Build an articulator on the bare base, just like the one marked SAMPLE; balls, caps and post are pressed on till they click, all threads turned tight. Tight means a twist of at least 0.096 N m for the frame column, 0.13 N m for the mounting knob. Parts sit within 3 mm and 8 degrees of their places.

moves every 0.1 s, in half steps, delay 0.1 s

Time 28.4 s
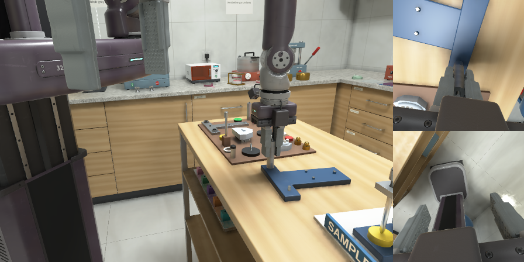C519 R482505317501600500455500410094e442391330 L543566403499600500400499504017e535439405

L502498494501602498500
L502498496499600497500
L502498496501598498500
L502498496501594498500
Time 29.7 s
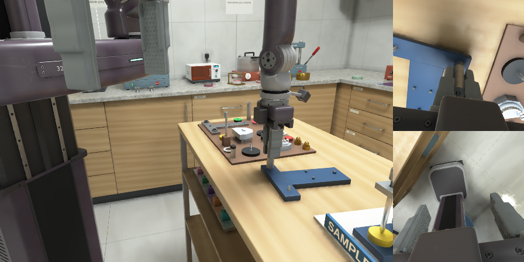C519 R482505317501600500455500410094e442391330 L543566403500600500481500598017e534439405

hold
L497498501500500500500
hold
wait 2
L498498499498476499510
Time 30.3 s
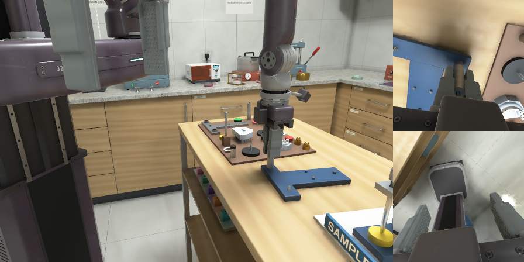C519 R482505317501600500455500410094e442391330 L543566403500600500481500598017e535439405

L499498497498450499500
L501496498500426500500
L498498499500408500500
L498498499500402500500
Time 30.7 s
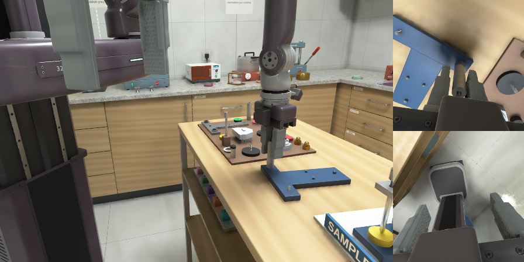C519 R482504317501600500455500410094e442391330 L544566403500600500441500581027e535439405

L500498500500400500500
L498498499498402499500
L497498501498406499500
L497498501500404500500
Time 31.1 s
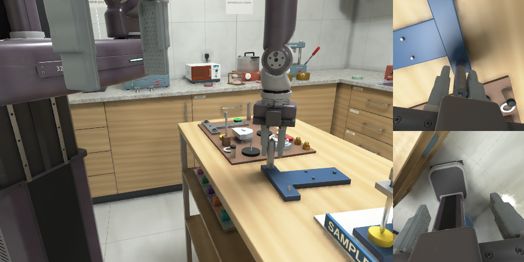C519 R482505317501600500455500410094e442391330 L544566402500600500404500528027e534439405

L497500501499402502500
L498500499499402502500
L498498499500400500500
L497498501500400500500
